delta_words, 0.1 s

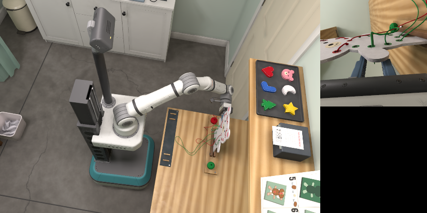R 484 1442 643, -16 17 -97, 2 99 17, 30. Base. Camera 1615, 6 89 46, 100 -7 0

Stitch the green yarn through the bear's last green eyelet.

R left 3 down 2 near 11 tipaway 0 close 3 B500500500
